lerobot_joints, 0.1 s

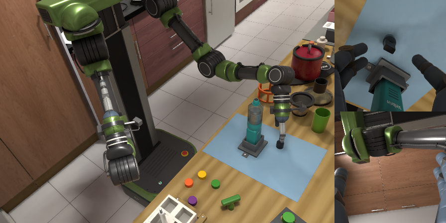R joints 35 32 95 -3 104 2, 337 -390 1186, -81 58 -2, -3 -8 -100, 126, tips 0 -75 146, 12 74 147, -12 74 147. L joints -10 46 63 29 -81 126, 755 59 859, 8 4 -100, 44 -90 0, 66, tips 0 42 146, 12 -41 147, -12 -41 146. Torso joints 497. Base. Camera 976 -772 1745, -53 53 -66, 79 60 -15
{"right_j1.pos": 35.0, "right_j2.pos": 32.4, "right_j3.pos": 95.0, "right_j4.pos": -3.4, "right_j5.pos": 103.7, "right_j6.pos": 2.5, "right_grip.pos": 100, "right_thumb_x.pos": 0.0, "right_thumb_y.pos": -74.8, "right_thumb_z.pos": 145.6, "right_index_x.pos": 11.5, "right_index_y.pos": 73.6, "right_index_z.pos": 146.7, "right_middle_x.pos": -11.5, "right_middle_y.pos": 73.6, "right_middle_z.pos": 146.7, "left_j1.pos": -9.6, "left_j2.pos": 46.1, "left_j3.pos": 63.2, "left_j4.pos": 29.5, "left_j5.pos": -81.1, "left_j6.pos": 126.4, "left_grip.pos": 52, "left_thumb_x.pos": 0.0, "left_thumb_y.pos": 41.8, "left_thumb_z.pos": 145.6, "left_index_x.pos": 11.5, "left_index_y.pos": -41.0, "left_index_z.pos": 146.6, "left_middle_x.pos": -11.5, "left_middle_y.pos": -41.1, "left_middle_z.pos": 146.4, "t1.pos": 497.1, "forward.pos": 0.0, "left.pos": 0.0, "turn_left.pos": 0.0}

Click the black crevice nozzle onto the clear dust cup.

{"right_j1.pos": 35.0, "right_j2.pos": 32.4, "right_j3.pos": 95.0, "right_j4.pos": -3.4, "right_j5.pos": 103.7, "right_j6.pos": 2.5, "right_grip.pos": 100, "right_thumb_x.pos": 0.0, "right_thumb_y.pos": -74.8, "right_thumb_z.pos": 145.6, "right_index_x.pos": 11.5, "right_index_y.pos": 73.6, "right_index_z.pos": 146.8, "right_middle_x.pos": -11.5, "right_middle_y.pos": 73.6, "right_middle_z.pos": 146.8, "left_j1.pos": -9.6, "left_j2.pos": 46.0, "left_j3.pos": 63.0, "left_j4.pos": 29.5, "left_j5.pos": -80.9, "left_j6.pos": 126.2, "left_grip.pos": 50, "left_thumb_x.pos": 0.0, "left_thumb_y.pos": 38.0, "left_thumb_z.pos": 145.6, "left_index_x.pos": 11.5, "left_index_y.pos": -36.9, "left_index_z.pos": 146.6, "left_middle_x.pos": -11.5, "left_middle_y.pos": -37.0, "left_middle_z.pos": 146.4, "t1.pos": 497.1, "forward.pos": 0.0, "left.pos": 0.0, "turn_left.pos": 0.0}
